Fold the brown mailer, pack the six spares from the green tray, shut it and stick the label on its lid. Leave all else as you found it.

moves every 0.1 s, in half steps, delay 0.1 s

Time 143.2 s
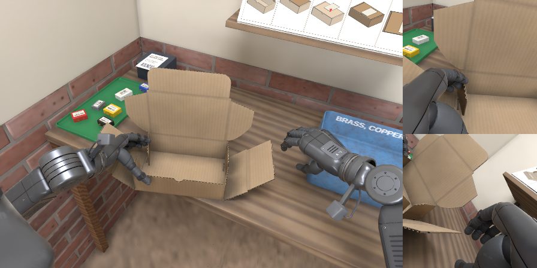C542 R562620369482581556444445562040t515519624i521575626m504574626r487575622l472577609e581620257 L472635376570569517517507402096t516519620i522389621m504388622r488387618l472390598e381650322

R497560515500496500500 Lt500498500i481505498m511500499
R488562518503494499500
R476538518507492500500 Lt500498500i481504498
R458508515512490501500 Lm511500500
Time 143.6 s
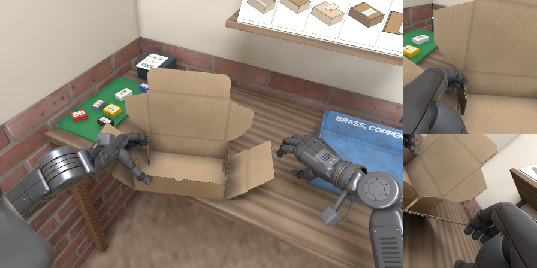C542 R561629371481581556442445560040t515519624i521575626m504574626r487575622l472577609e579625258 L472635376570569517517507402096t516518620i522389621m504387621r488387618l472390598e381650322

R448488513516488501500
R439478512519488501500 Lt499499500m510501501
R436476513519488501500 Lt500497501i493501500m503500500r500504502l500504503
R435478511518488502500 Lt500493502i498502500m500502500
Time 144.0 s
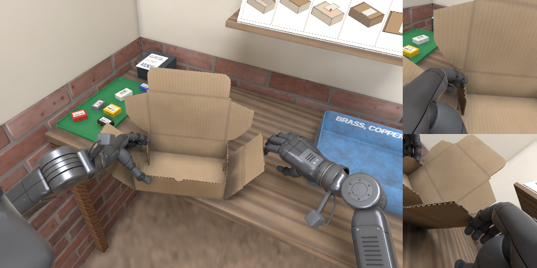C542 R551628374476574562438438549040t515519624i521574626m504574626r487575622l472577609e575629261 L472635376570569517517507402096t515518620i522389621m505386621r488387618l472390598e381650322

R436482513518488502500e480516515 Lt500490503i499503501m499503501
R437490511518488502500
R438496509518490502500 Lt499489503i498505502
R440504510517488500500
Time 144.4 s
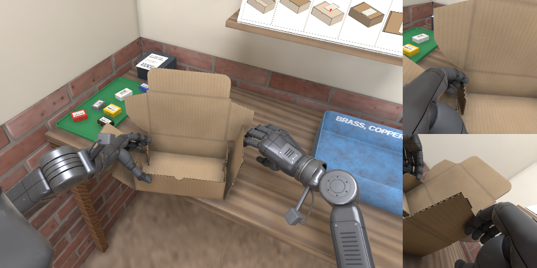C542 R538624377469566569435432535040t515519624i521574626m504574626r487575622l472577609e571633265 L472636376570569516517506402096t516513621i524389621m504387621r488391620l472394601e381650322

R447510510517486500500 Lt499493502i497503501
R456522511516484498500 Lt499497501r500501501l500501501
R463530512514482497500 Lt499500500i497501500
R473534511512482493500i501500499 Lt499501500i497500500m501501501
